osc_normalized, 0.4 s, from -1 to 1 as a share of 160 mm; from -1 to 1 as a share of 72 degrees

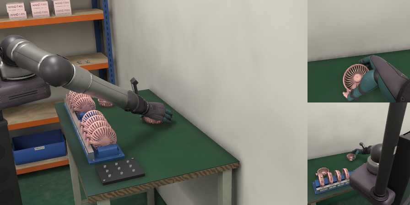R 535 -231 811, 40 62 -67, 83 -56 -2, 96, tips 15 -12 123, 22 105 124, 4 106 125, -13 106 122, -28 104 102. Base. Camera -436 -1461 1408, 58 74 -32, 77 -63 -5

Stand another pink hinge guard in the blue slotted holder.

[0.000, 0.000, 0.000, 0.000, 0.000, 0.000, -0.54, 0.000, 0.089, 0.019, -0.001, -0.046, 0.014, 0.000, -0.026, 0.001, 0.001, -0.036, -0.003, 0.000, -0.031, 0.017, 0.000, 0.000, 0.000]
